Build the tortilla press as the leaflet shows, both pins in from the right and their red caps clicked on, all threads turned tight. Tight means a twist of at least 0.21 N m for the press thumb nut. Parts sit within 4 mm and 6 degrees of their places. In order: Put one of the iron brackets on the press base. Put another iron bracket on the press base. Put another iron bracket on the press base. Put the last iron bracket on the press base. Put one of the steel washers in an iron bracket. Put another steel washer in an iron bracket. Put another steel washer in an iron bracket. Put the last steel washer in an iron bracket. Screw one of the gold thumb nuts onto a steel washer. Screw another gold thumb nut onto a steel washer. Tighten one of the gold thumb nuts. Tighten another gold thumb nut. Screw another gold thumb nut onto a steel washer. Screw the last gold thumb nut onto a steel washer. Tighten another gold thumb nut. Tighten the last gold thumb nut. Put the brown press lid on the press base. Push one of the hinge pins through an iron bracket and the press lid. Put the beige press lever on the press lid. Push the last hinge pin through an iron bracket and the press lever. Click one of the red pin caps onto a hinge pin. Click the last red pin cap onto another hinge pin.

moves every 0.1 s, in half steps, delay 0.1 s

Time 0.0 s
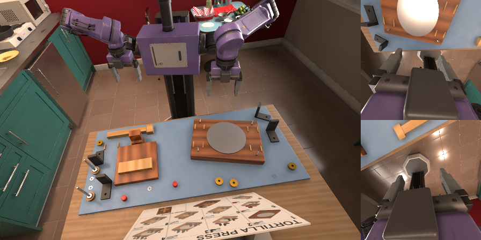C549 R432617414500600500400500509094e369569469 L532620383500600500400500510094e581573451

hold
R500494500 L500494500
R500480500e500482500 L500480500e500482500
R500462500e500464500 L500462500e500464500
R500448500e500450500 L498446501e498450501
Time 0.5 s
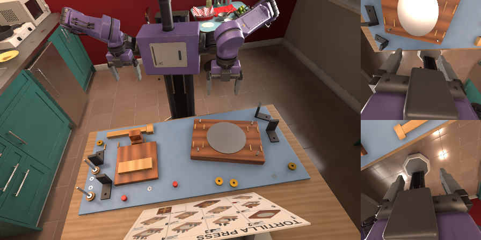C549 R432615414500600500400500509094e369568469 L532617383500600500400500510094e581572451

R501442502e503448501 L501442502e496446501
R501446502e501450502 L500446500e498448501
R500454500e500452500 L500454500e500452500
R500468500e497456497 L500468500e506458498
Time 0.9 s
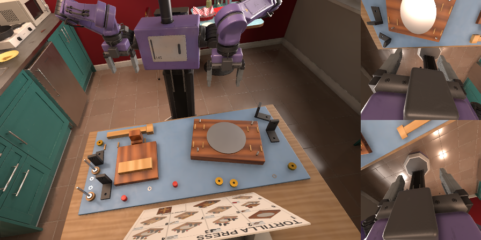C549 R432603414500600500400500509094e369557469 L532606383500600500400500510094e580560451

hold
R500494500 L500496500
hold
hold
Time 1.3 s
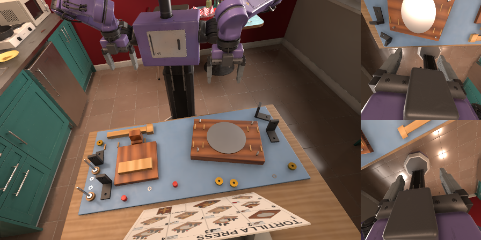C549 R432602414500600500400500509094e369553469 L532604383500600500400500510094e581557451

hold
hold
B500500502
B500500509
B500500519
